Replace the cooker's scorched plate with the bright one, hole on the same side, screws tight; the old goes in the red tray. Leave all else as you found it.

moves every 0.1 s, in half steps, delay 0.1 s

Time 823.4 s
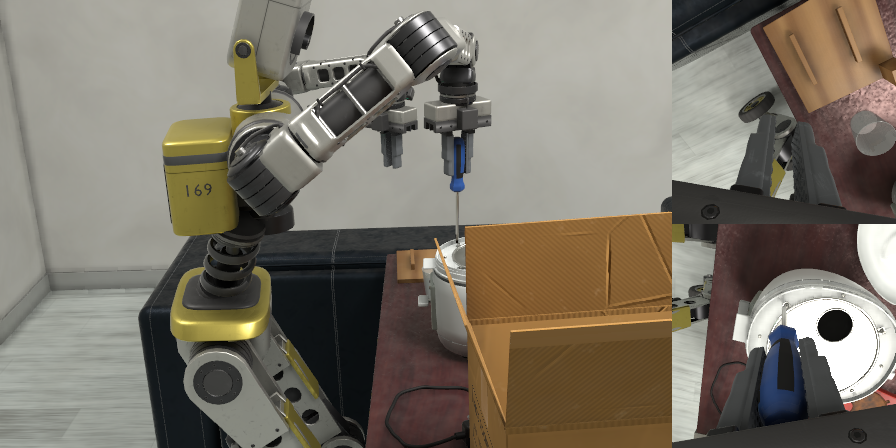C519 R544624669497600499594504534024e525555602 L518643754499600500572500431015e453599783

R503512499
hold
hold
R503504499500490500500
R503498499500474500500
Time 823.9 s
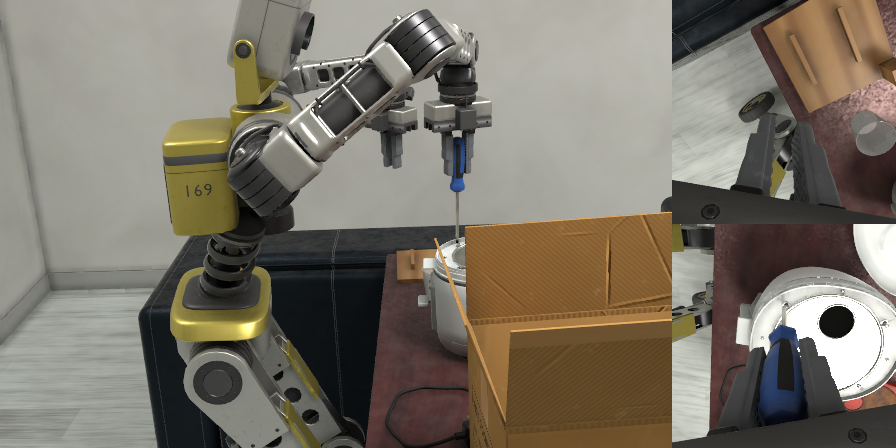C519 R544624669497600499595504532024e524554602 L518643754499600500572500431015e453599783

R501496498501448498500
R501496498503424499500
R499498497504404501500
R499500497503394503500
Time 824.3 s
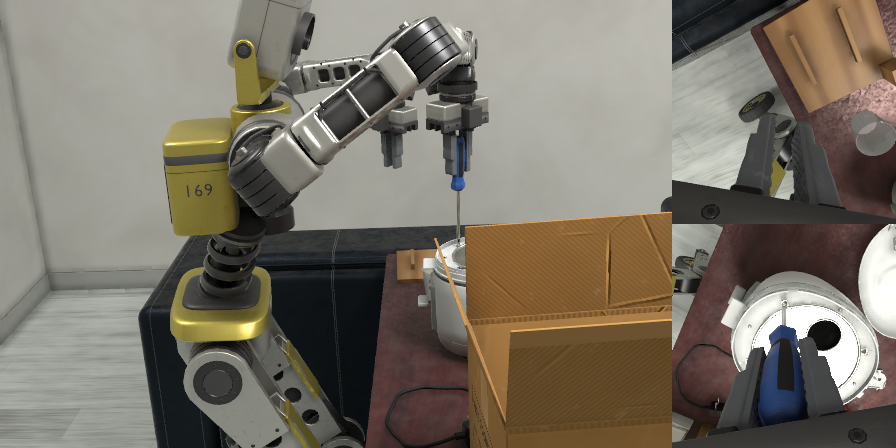C519 R544623669498600499572503570024e526557601 L518643754499600500572500431015e453599783

R499500497504390501500
R501500498504390501500
R501500498504390501500
R501500498504390499500
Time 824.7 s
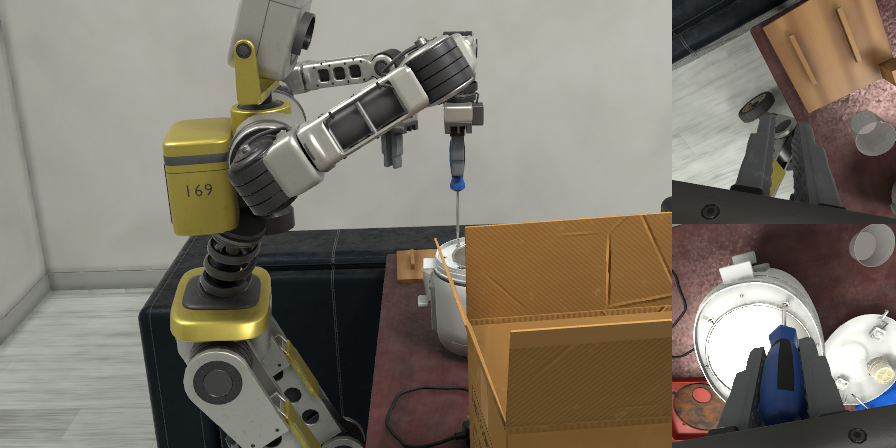C519 R544623668497600499488500599024e531565598 L518643754499600500572500431015e453599783

R501502496504388499500
R501502496504388501500
R501500498504390501500e508520494
R501500498504390499500
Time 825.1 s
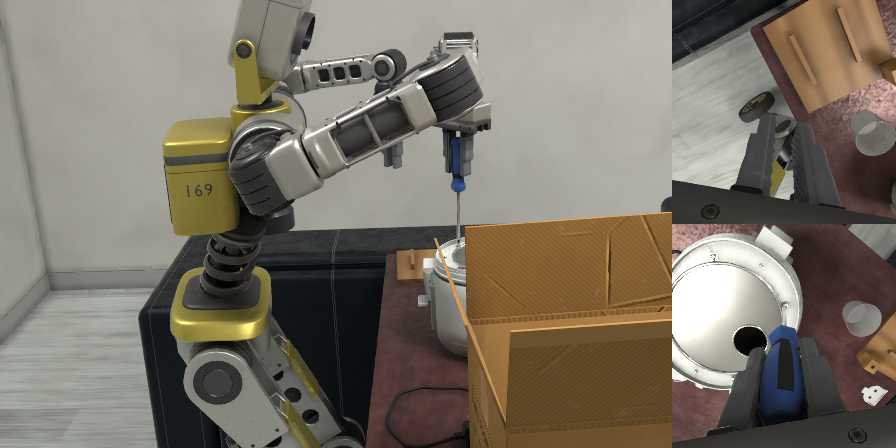C519 R544623667497600500425498566024e533569596 L518643754499600500572500431015e453599783

R501500498504388499500
R501500498504388499500
R503500499504390499500
R500500500503390499500
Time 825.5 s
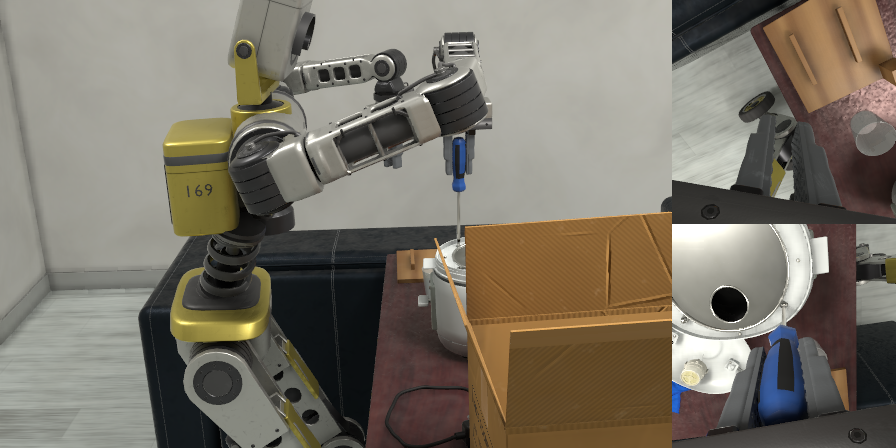C519 R544623667497600501401498490024e535574595 L518643754499600500572500431015e453599783

R500500500503388499500
R500500500503388497500
R502500501504388499500e504514499
R502500501503388499500
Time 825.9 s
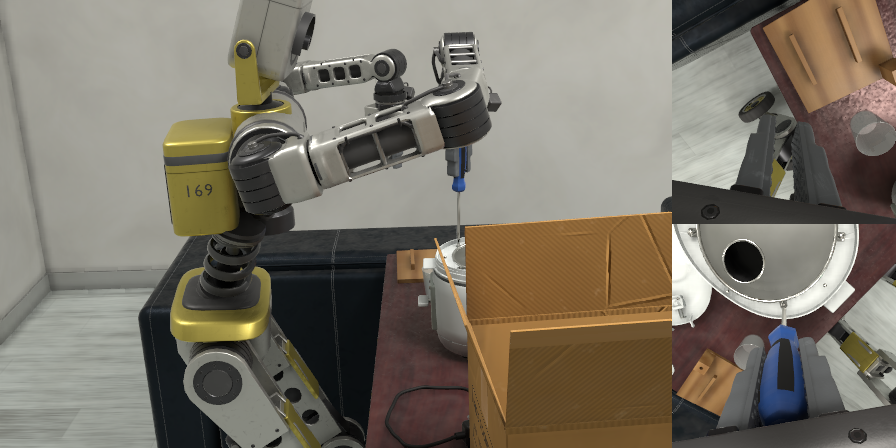C519 R544623667498600502440500420024e536579595 L518643754499600500572500431015e453599783

R500500500503390499500
R497500501503390497500
R499500502503388497500
R499500502503390499500
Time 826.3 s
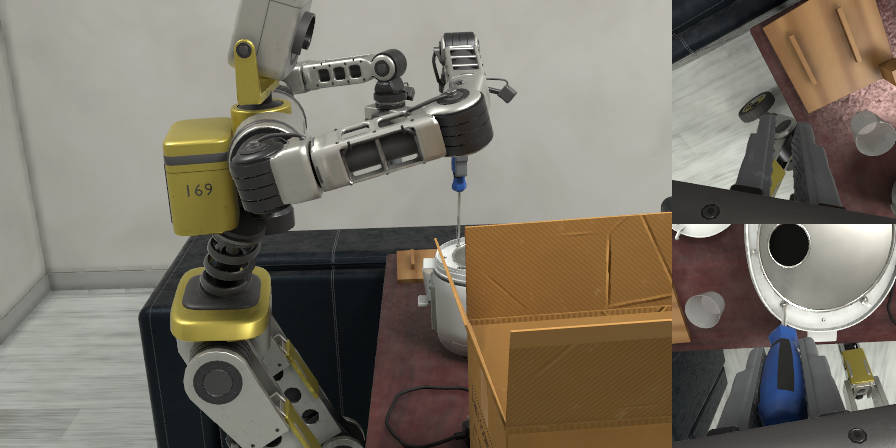C519 R544623667498600502518502402024e537582596 L518643754499600500572500431015e453599783

R499500502503402499500
R498502499503418499500
R500504500501452498500
R500506500501482498500
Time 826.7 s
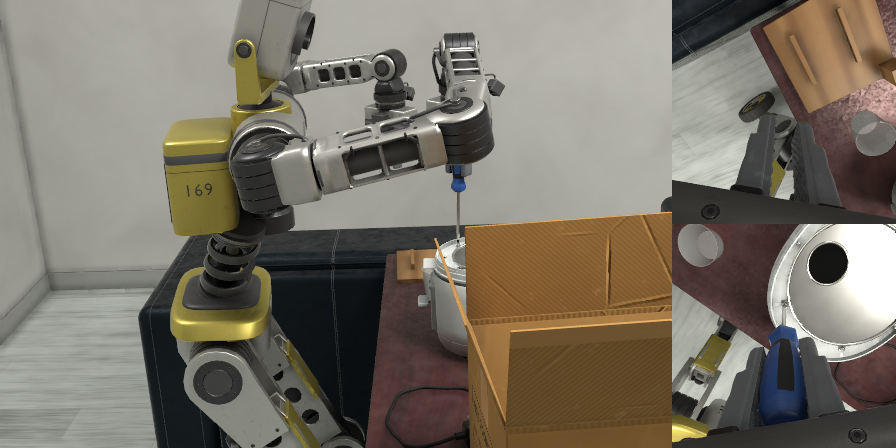C519 R544623667498600502576503436024e538585596 L518643754499600500572500431015e453599783

R500508500
R500510500
R500510500499502502500
hold
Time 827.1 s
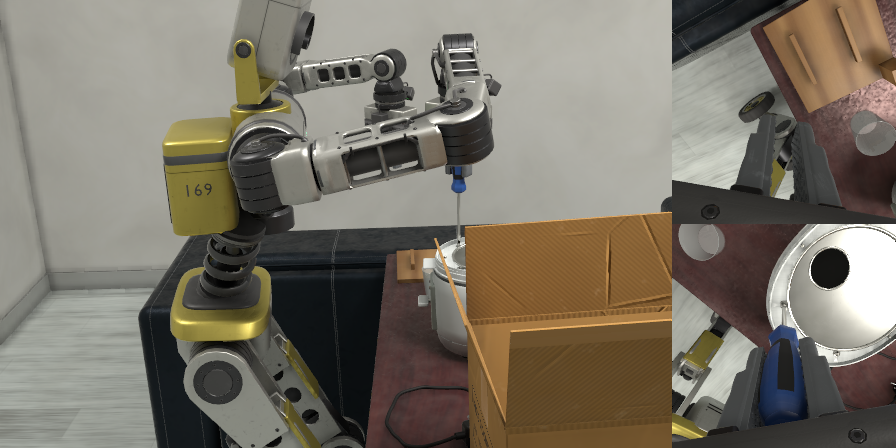C519 R544624667498600502578503437024e538586596 L518643754499600500572500431015e453599783

hold
R499504502
R499498502
hold
R498502499
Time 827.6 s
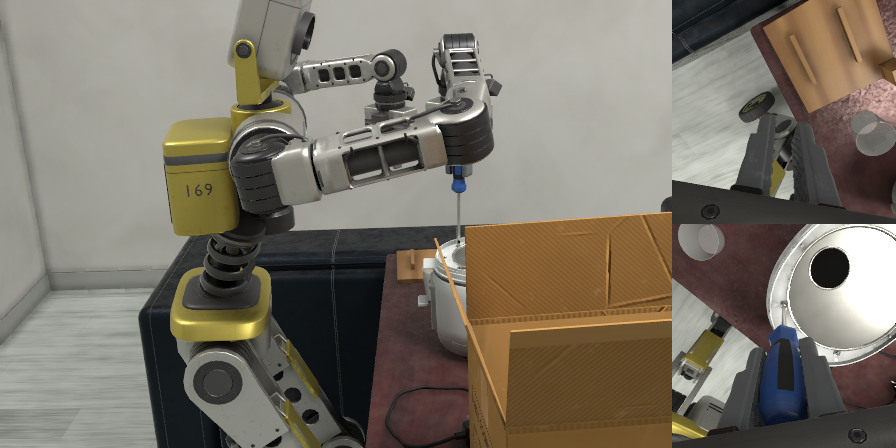C519 R544623668498600502577503437024e538585597 L518643754499600500572500431015e453599783

R498508499
R500510500
hold
hold
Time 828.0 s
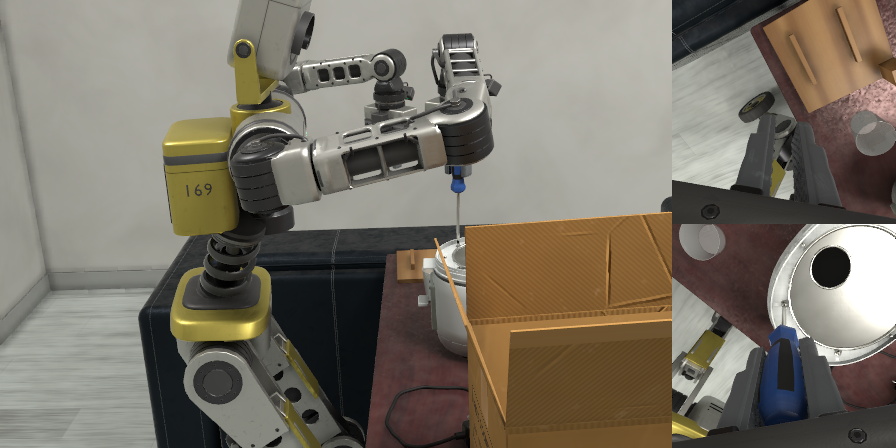C519 R544624667498600502577503437024e538586596 L518643754499600500572500431015e453599783

R500504500
R500498500
hold
R500502500
R500508500
R500510500
hold
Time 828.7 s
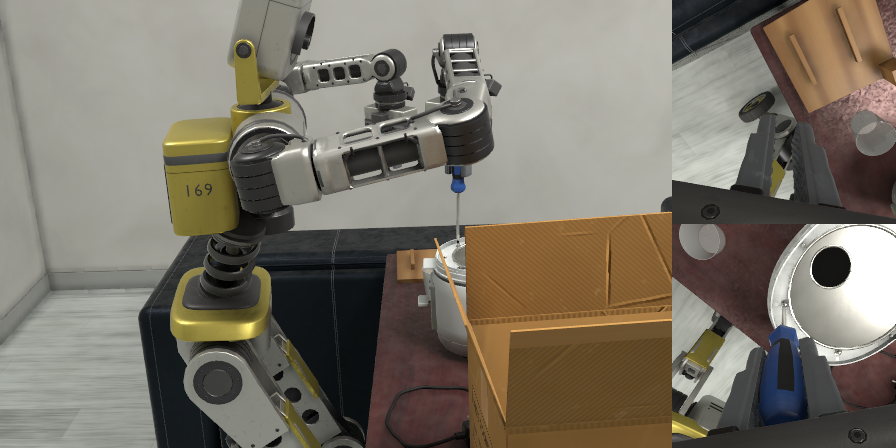C519 R544624667498600502577503437024e538586597 L518643754499600500572500431015e453599783

R502512501
hold
hold
R502502501
R502496501
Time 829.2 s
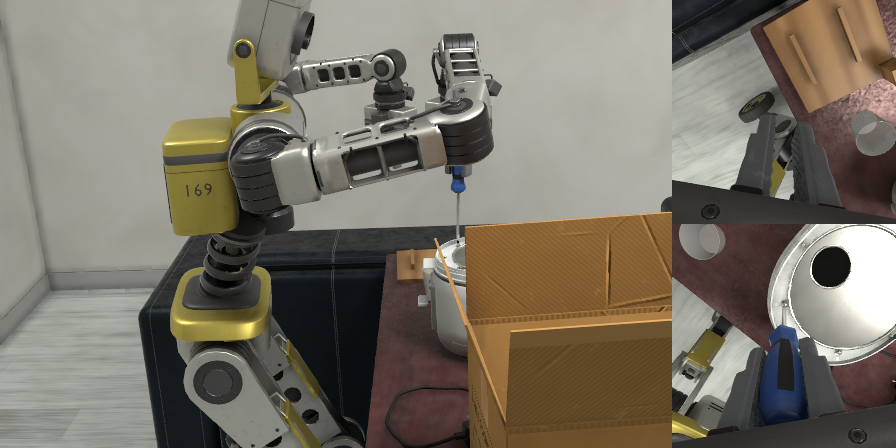C519 R544624667498600502577503437024e538586597 L518643754499600500572500431015e453599783

R502498501
R500502500
R500508500
R500510500
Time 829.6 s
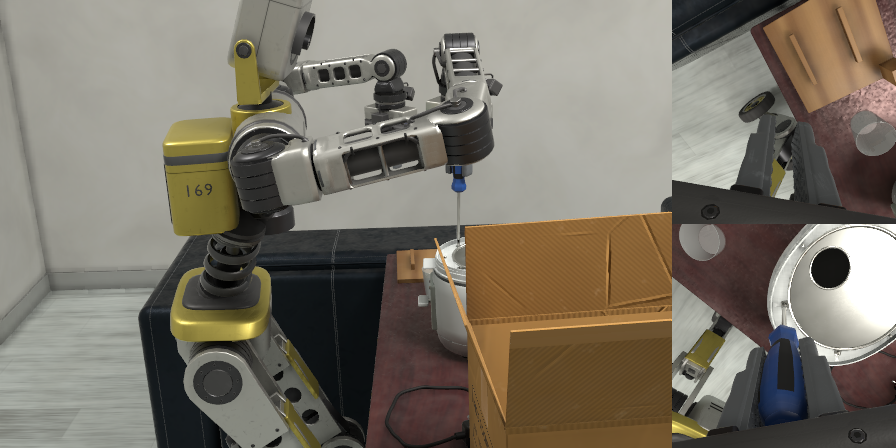C519 R544624668498600502577503437024e538586597 L518643754499600500572500431015e453599783

hold
hold
R494510506495500496500e497484510
R490510512490504491500e493470521
R493510510490522493500e492468519
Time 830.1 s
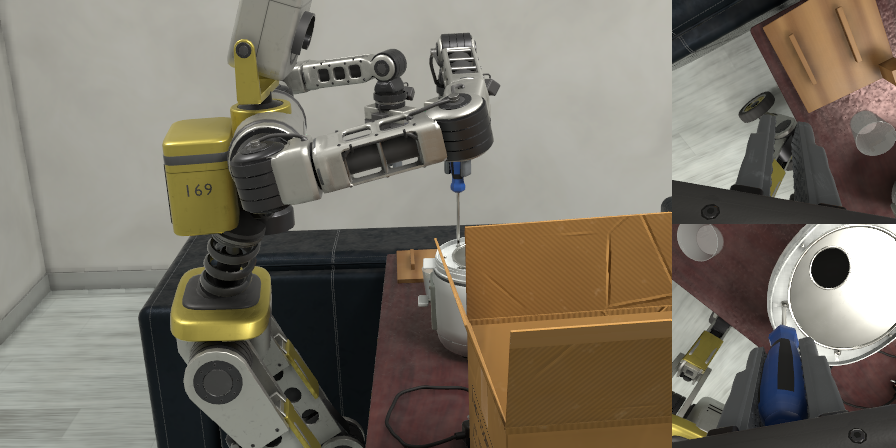C519 R543624668500600500577500436024e538584597 L518643754499600500572500431015e453599783

R501510504496540499500e496484507
R508510494506530506500e501502484
R510510487512516510500
R507510490508524507500
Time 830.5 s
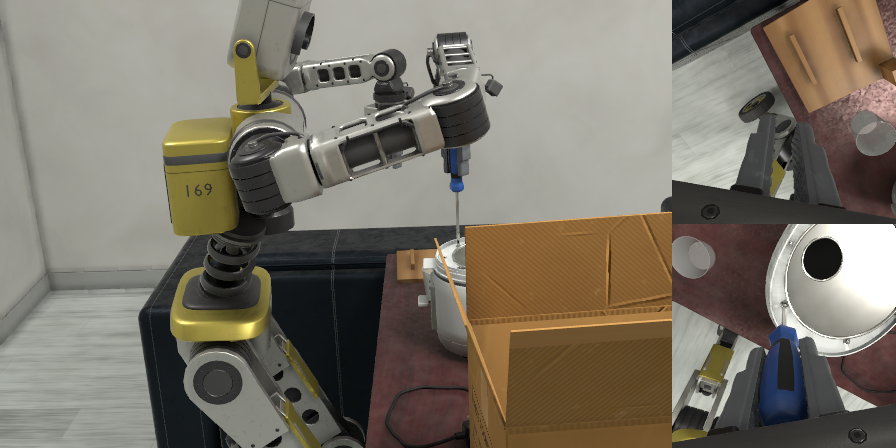C519 R544624668499600499563500422024e537580599 L518643754499600500572500431015e453599783

R501510496502536501500
R496510507493528496500
R494510513487516494500
R496510511490522497500
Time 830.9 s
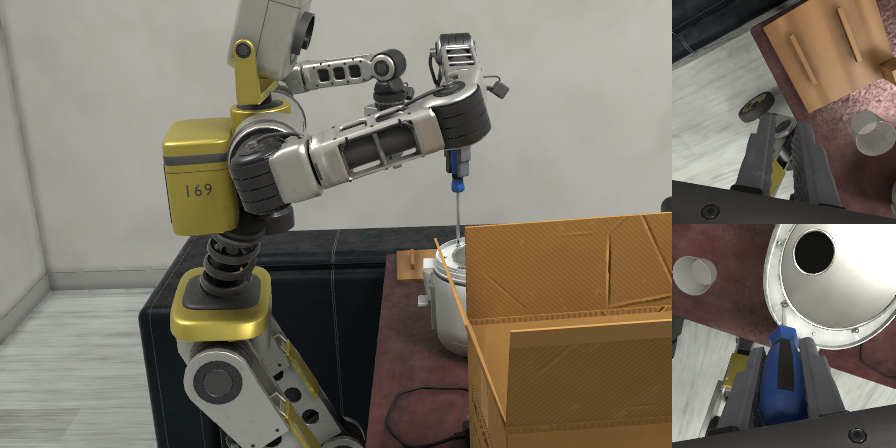C519 R543624669500600499547499412024e537579597 L518643754499600500572500431015e453599783

R501510503498534499500
R505510491508526502500
R505510485513516504500
R504510487510526503500
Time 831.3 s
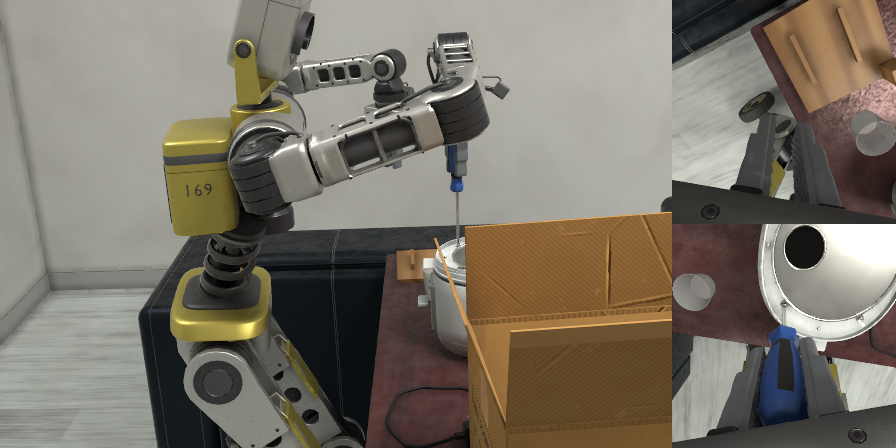C519 R543624668500600500532500405024e536578599 L518643754499600500572500431015e453599783

R501510496502538501500
R500510508492530500500
R499510516486516498500
R500510513490524499500
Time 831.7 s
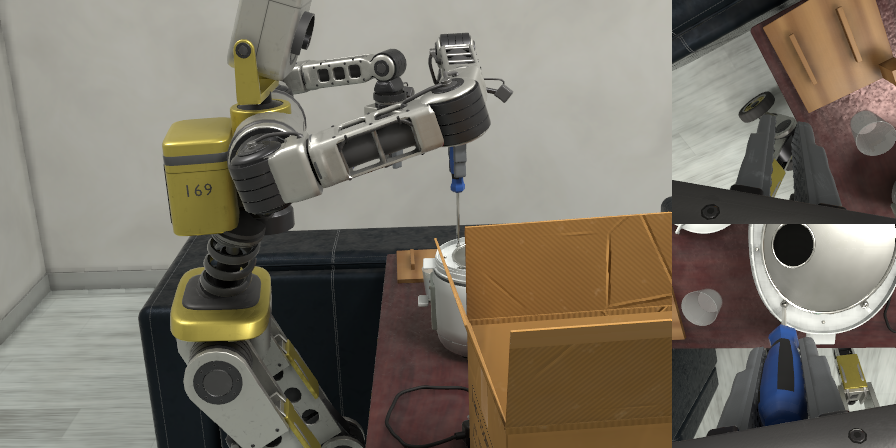C519 R544624668500600499513499401024e536578597 L518643754499600500572500431015e453599783

R501510503498536499500
R501510490508528500500
R501510484515514500500
R500510487511524499500
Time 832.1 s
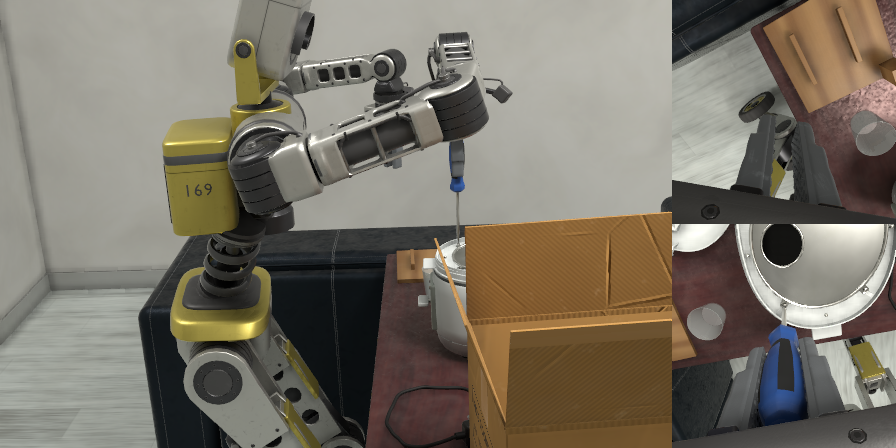C519 R543624668500600501494501400024e536578596 L518643754499600500572500431015e453599783

R499510496502538501500
R501510509491530501500
R503510516486516504500
R505510512489524503500
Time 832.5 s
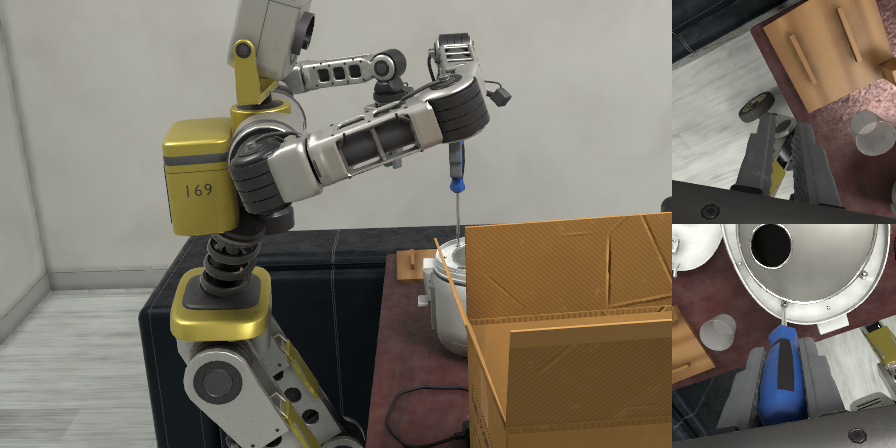C519 R544624668500600499476499403024e536577596 L518643754499600500572500431015e453599783

R503510503497536501500
R499510491507528498500
R495510484514514496500
R495510488510524495500e498496466
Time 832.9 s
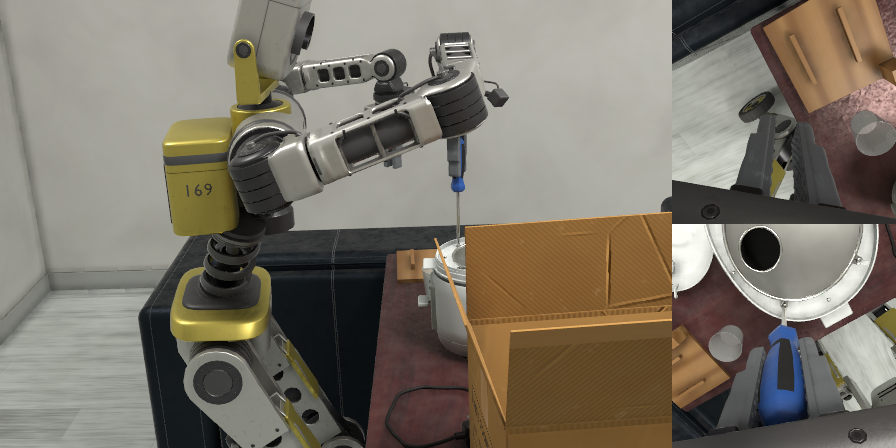C519 R544624668500600499460499408024e536576598 L518643754499600500572500431015e453599783

R499510497503538499500e496490492
R504510508492530504500
R508510513487516508500
R508510509491522508500
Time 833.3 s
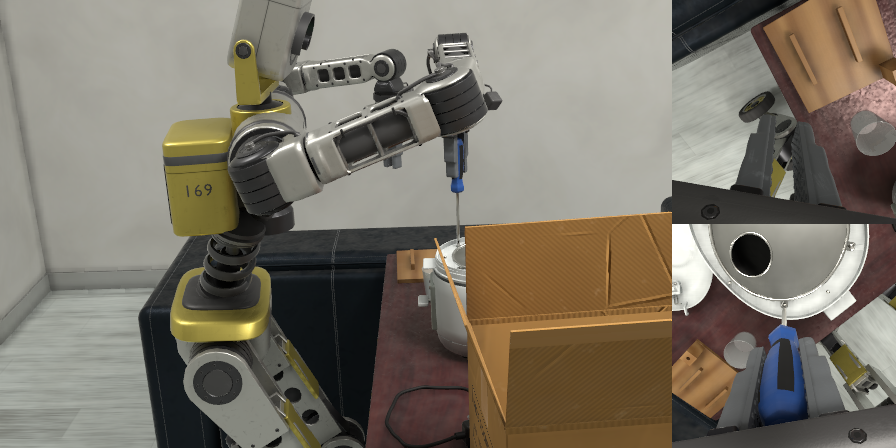C519 R544624668500600499443499418024e535574596 L518643754499600500572500431015e453599783

R502510501497536501500
R494510492506528495500
R489510488509512490500
R492510491508504494500
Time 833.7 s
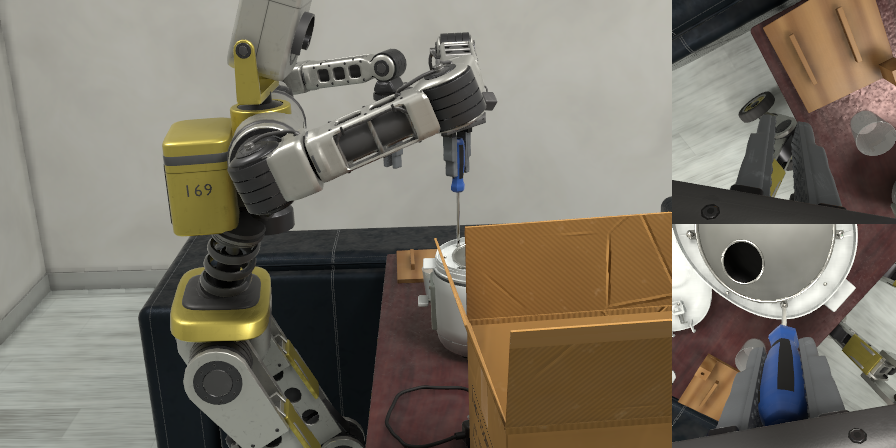C519 R543624668502600501430501429024e535573596 L518643754499600500572500431015e453599783

R499510497502508501500
R507510504496534507500
R512510508490564512500
R509510505493592508500
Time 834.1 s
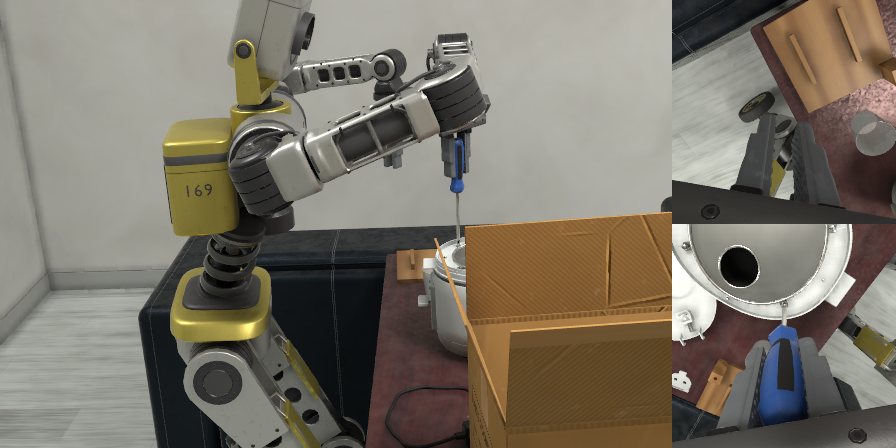C519 R544624668498600499415498448024e535573598 L518643754499600500572500431015e453599783

R501510498497608501500e492480498
R497510495501616498500e493484487
R497510495501620498500e495488488
R499510497500620500500e492482493
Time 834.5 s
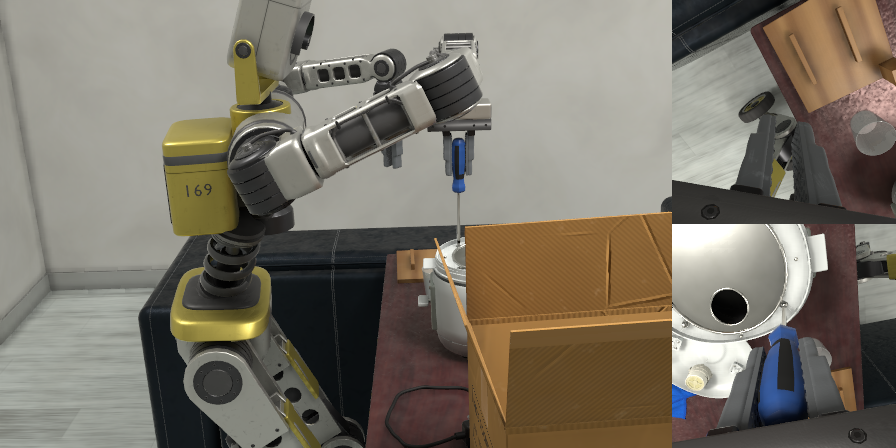C519 R544624668498600500404498527024e533569596 L518643754499600500572500431015e453599783

R498510499500612500500e490480497
R498510499500570500500
R500510500500528500500
hold
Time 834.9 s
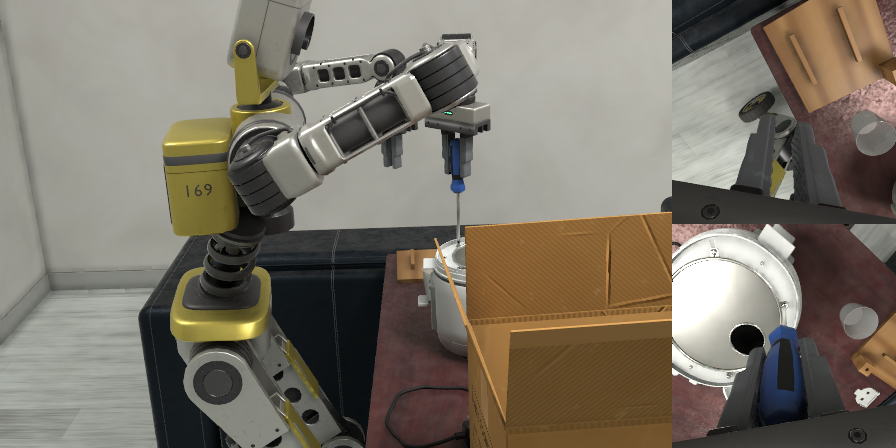C519 R544624667498600501430498571024e531566596 L518643754499600500572500431015e453599783

hold
R498510499500548500500
R498510499500596500500
R496510501500616500500
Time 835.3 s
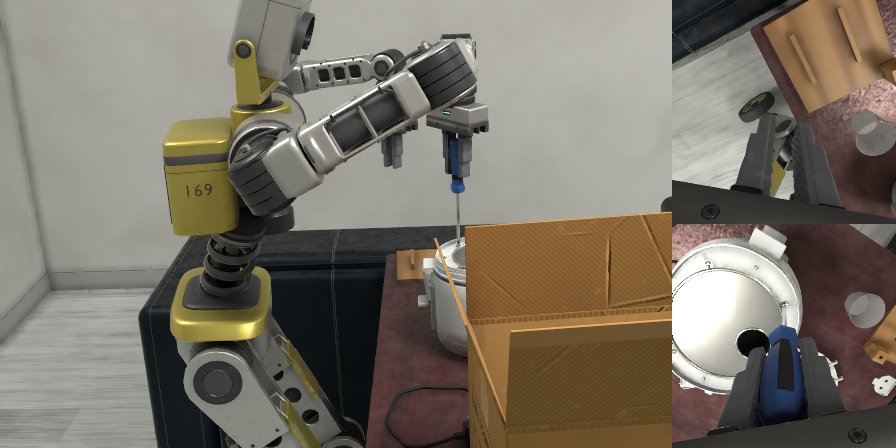C519 R543624667499600501448498586024e531565596 L518643754499600500572500431015e453599783

R497510501500620500500
R497510503500620500500e477464512
R497510503500618500500
R497510503498618499500
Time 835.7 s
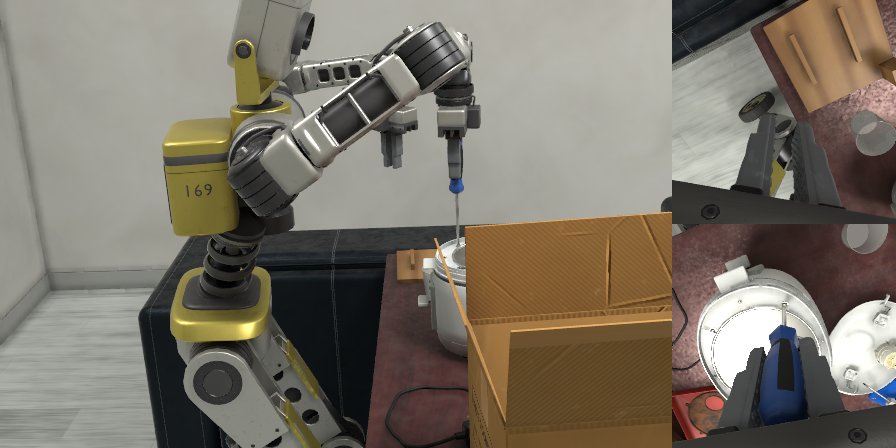C519 R543624667500600502531498595024e527558597 L518643754499600500572500431015e453599783

R499510504500616500500
R499510504500604500500
R499510504500582500500
R501510503500548500500
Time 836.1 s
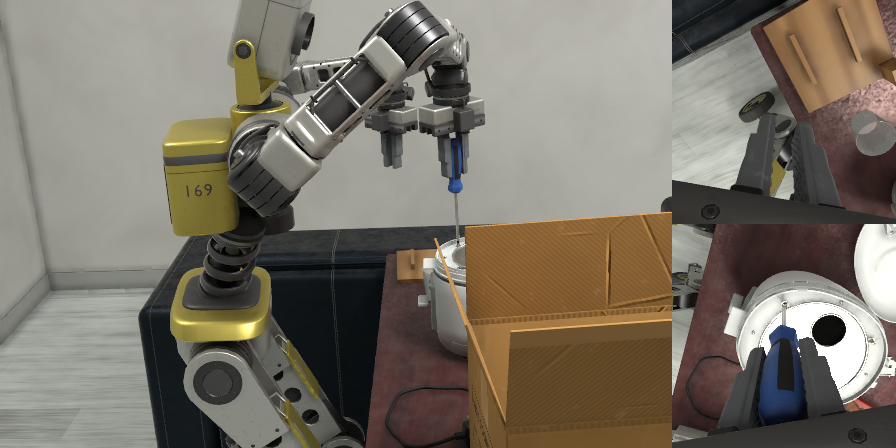C519 R542624668502600500589498545024e522551601 L518643754499600500572500431015e453599783

hold
hold
R500510500
R500508500
R500502500500492500500
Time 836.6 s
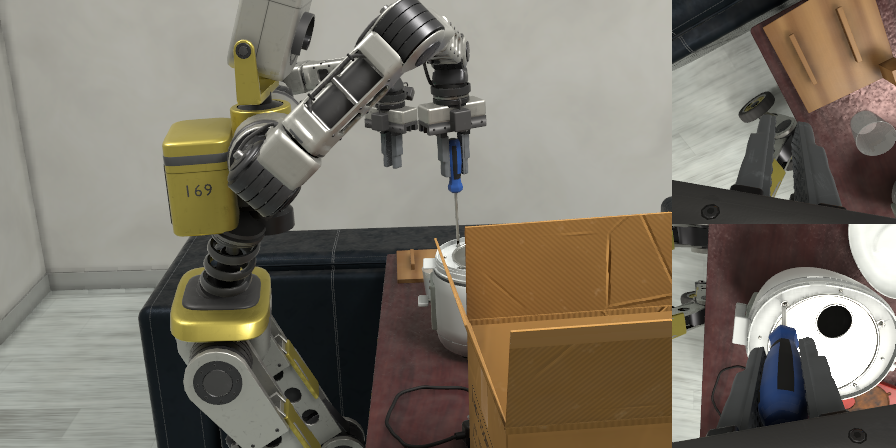C519 R542624668502600500594498533024e521550602 L518643754499600500572500431015e453599783

R500496500500476500500
R500494500500448500500
R500496500500422500500
R501498498498404499500
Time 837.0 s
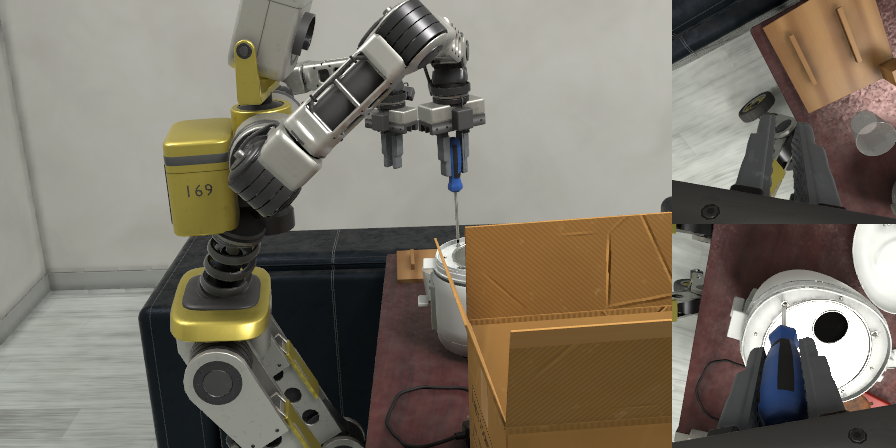C519 R542623668502600500581498558024e523552600 L518643754499600500572500431015e453599783

R501500498498394499500
R501500498497388501500
R501500498497388501500
R501500498500388500500e518526491
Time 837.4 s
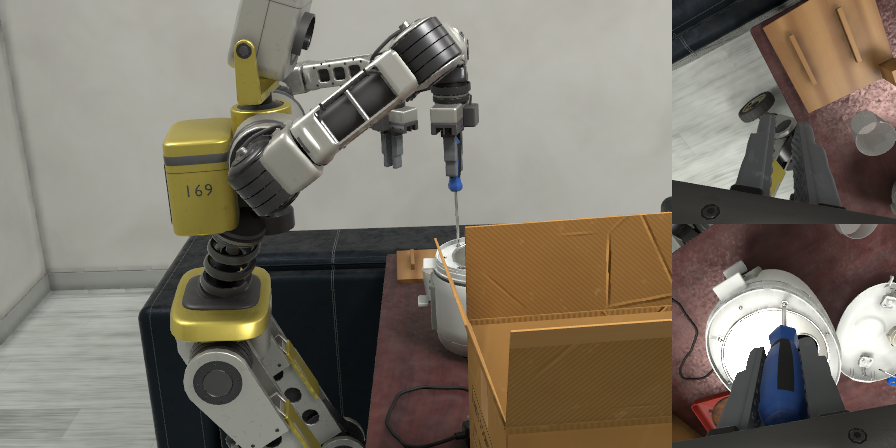C519 R542623668501600500526500597024e527557598 L518643754499600500572500431015e453599783

R501500496500386500500
R501500496500386500500
R503500499499386502500
R504500499499386502500
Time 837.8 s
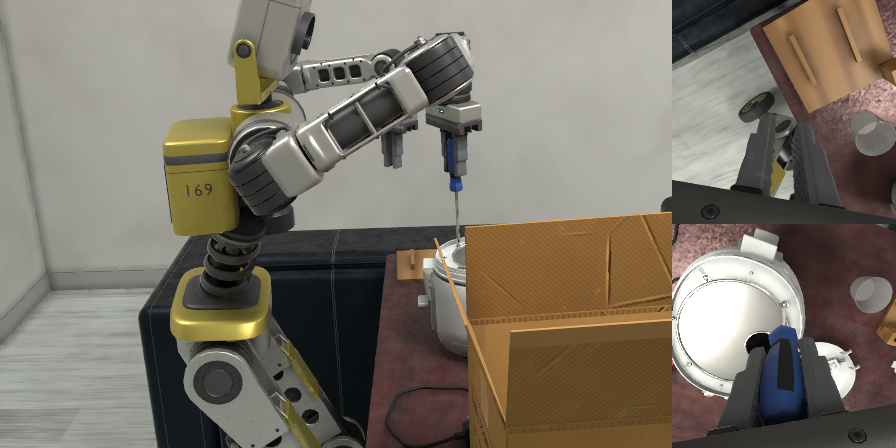C519 R543623667501600501437500578024e531565596 L518643754499600500572500431015e453599783

R504500499500388500500
R503500499502388501500e509522497
R503500499502386501500
R503500499502386501500
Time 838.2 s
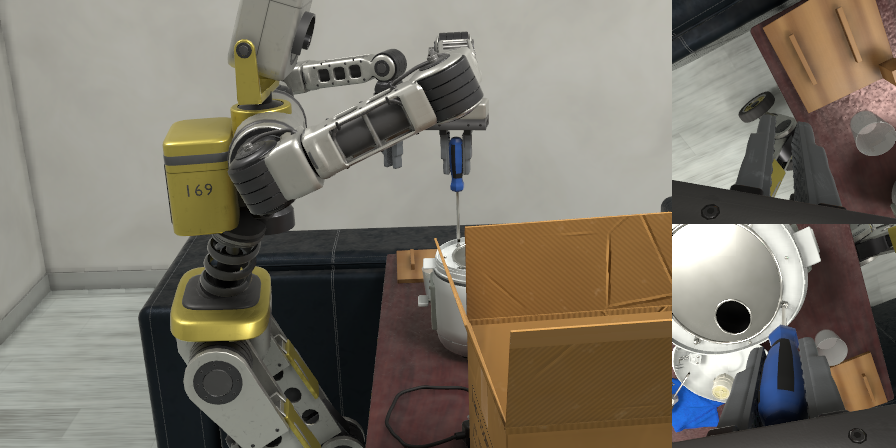C519 R543623667499600501400499505024e534571595 L518643754499600500572500431015e453599783

R504502499503386499500
R504502501503386499500
R501500503503386499500
R501500503503386499500e505514504
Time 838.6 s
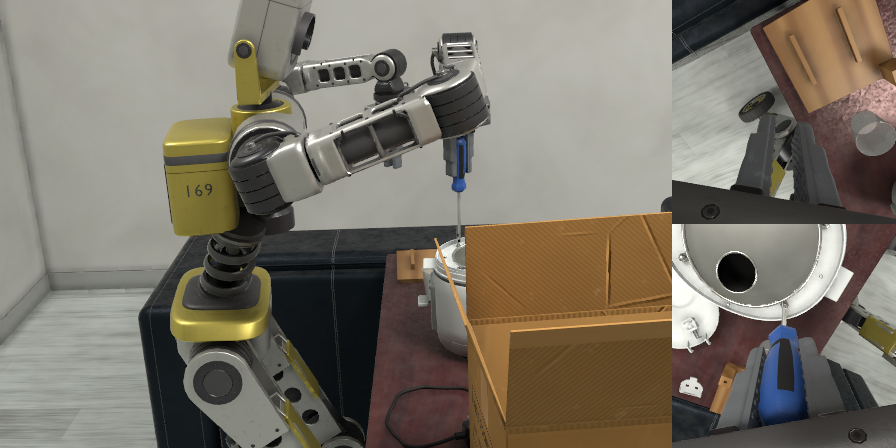C519 R544623667499600502423500436024e535575595 L518643754499600500572500431015e453599783

R502500501503388499500
R500500500503388499500
R499500502501386498500
R499500502501386498500
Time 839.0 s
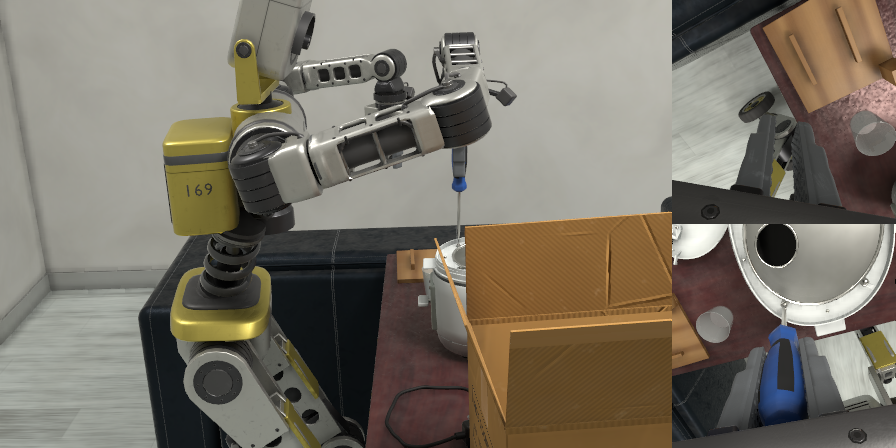C519 R544623667498600502507503400024e537580596 L518643754499600500572500431015e453599783

R499500502503388499500
R500500500503400499500
R500502500503418499500
R499504502503452499500
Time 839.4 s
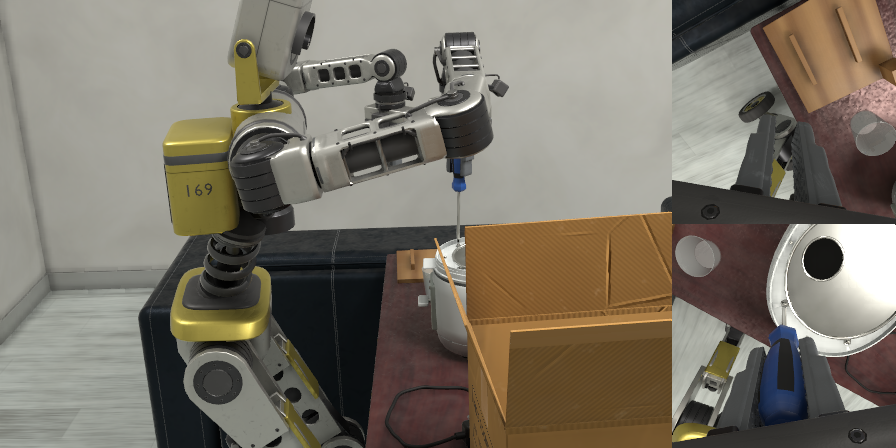C519 R544623668497600502570503428024e538583596 L518643754499600500572500431015e453599783

R499506502500482500500
R500506500
R500508500
hold
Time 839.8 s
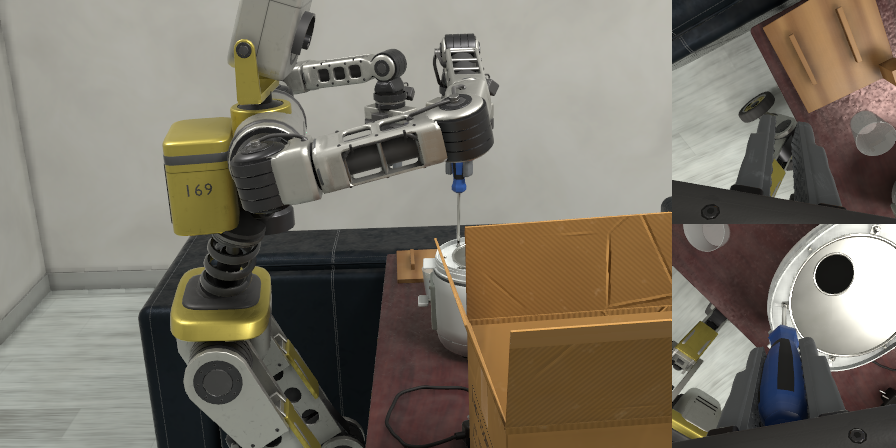C519 R544624668497600502584503445024e538584597 L518643754499600500572500431015e453599783

hold
R499502497
R499496497
R499498497
R500502500
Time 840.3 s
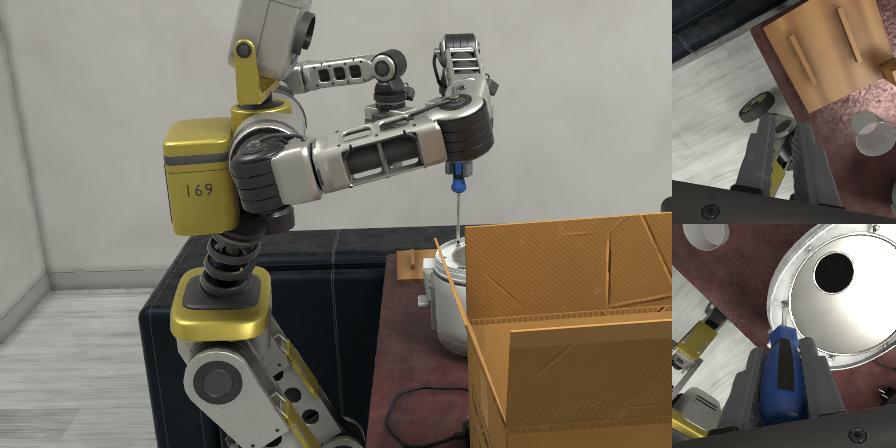C519 R544623667497600502584503445024e538584596 L518643754499600500572500431015e453599783

R500508500
R500510500
hold
R500510500500500500500
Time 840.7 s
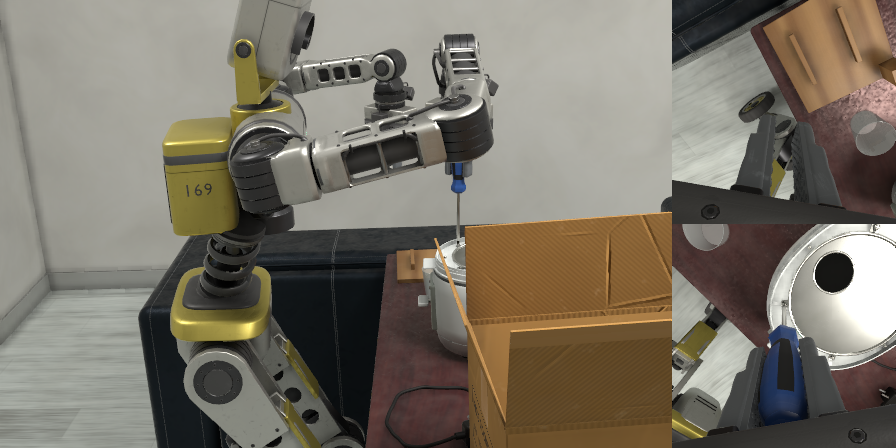C519 R544624667497600502584503445024e538584596 L518643754499600500572500431015e453599783

hold
hold
R502502501
R502496501
R502498501
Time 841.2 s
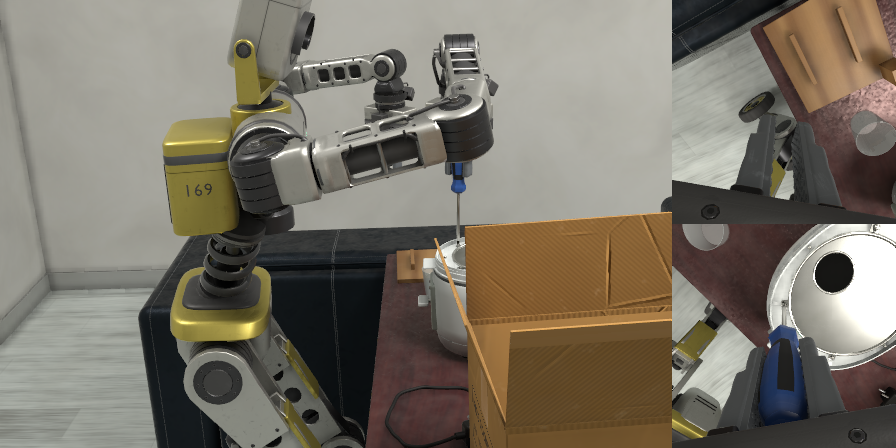C519 R544624668497600502584503445024e538584596 L518643754499600500572500431015e453599783

R500502500
R500508500
R500510500
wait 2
R502510501500528500500
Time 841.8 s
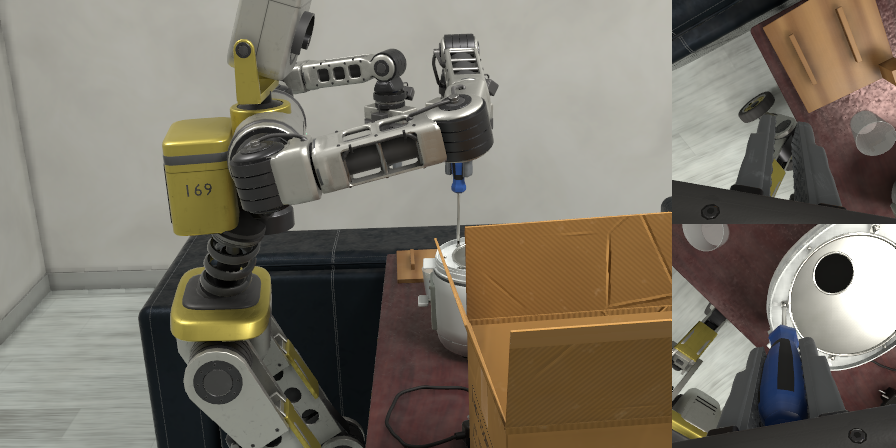C519 R544624668498600502584503445024e538584596 L518643754499600500572500431015e453599783

R500510500498552499500e498492499
R496510507493540496500e496486511
R492510512490518493500
R495510511491516495500
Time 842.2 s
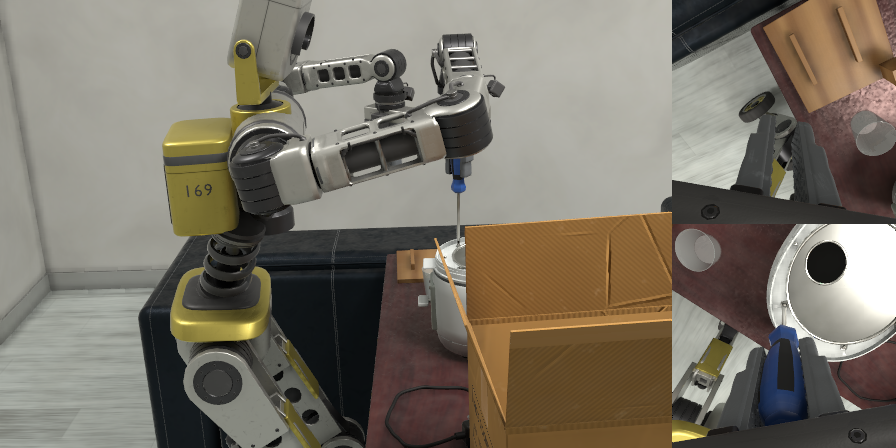C519 R544624668499600501568501427024e537582597 L518643754499600500572500431015e453599783

R499510502498528499500
R505510491508548502500
R509510486513568506500
R505510489507588504500
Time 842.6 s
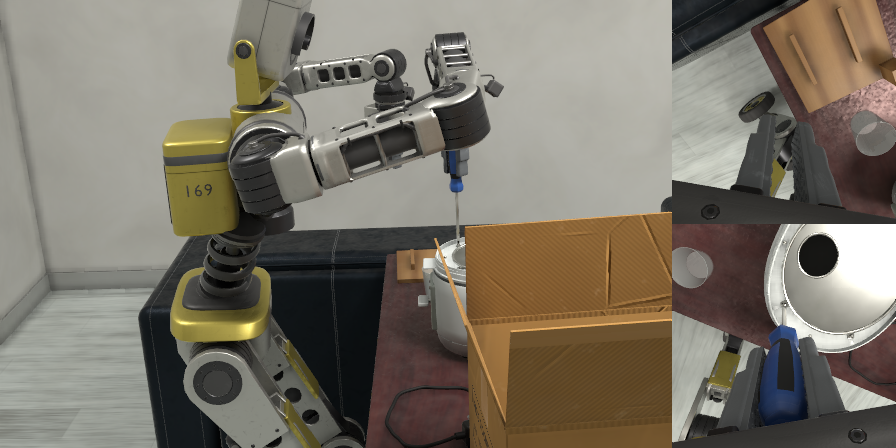C519 R543624668500600500546500411024e537581596 L518643754499600500572500431015e453599783

R501510496500604500500
R498510499498610499500
R498510499498612499500e495480496
R498510499500612500500e494478498
